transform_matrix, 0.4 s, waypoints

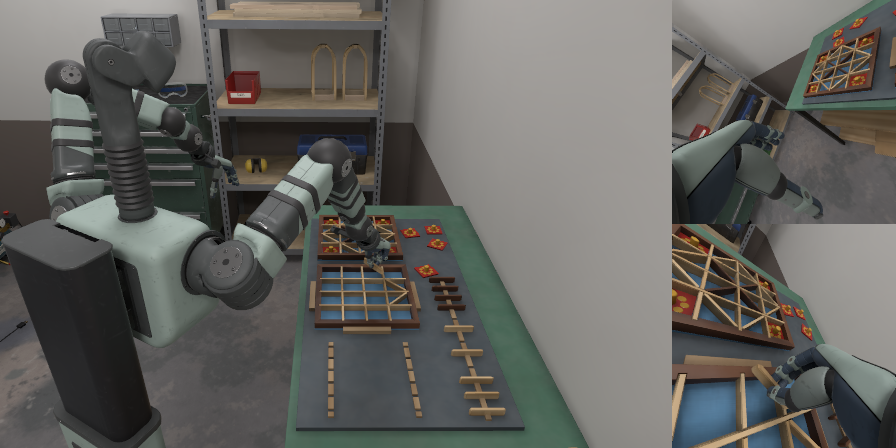R 615 -233 62, 6 8 -100, 97 -26 3, 2, tips 13 31 104, 20 46 106, 6 46 105, -8 36 48. L 483 184 253, 0 0 -100, -100 0 0, 81, tips 13 10 103, 18 -89 104, 3 -89 105, -11 -90 102. Base. Camera -457 -706 834, 76 43 -48, 49 -87 1
right matrix: 0.256 0.965 0.055 0.615 0.962 -0.260 0.079 -0.233 0.091 0.033 -0.995 0.062; gripper: 0.002; thumb: 0.013 0.031 0.104; index: 0.020 0.046 0.106; middle: 0.006 0.046 0.105; ring: -0.008 0.036 0.048
left matrix: 0.000 -1.000 -0.002 0.483 -1.000 0.000 0.001 0.184 -0.001 0.002 -1.000 0.253; gripper: 0.081; thumb: 0.013 0.010 0.103; index: 0.018 -0.089 0.104; middle: 0.003 -0.089 0.105; ring: -0.011 -0.090 0.102
base: 0.000 0.000 0.000

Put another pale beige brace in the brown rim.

right matrix: 0.254 0.966 0.055 0.615 0.963 -0.258 0.079 -0.234 0.090 0.033 -0.995 0.061; gripper: 0.001; thumb: 0.014 0.039 0.102; index: 0.019 0.043 0.104; middle: 0.005 0.042 0.103; ring: -0.008 0.035 0.049
left matrix: 0.000 -1.000 -0.001 0.482 -1.000 0.000 0.001 0.184 -0.001 0.001 -1.000 0.253
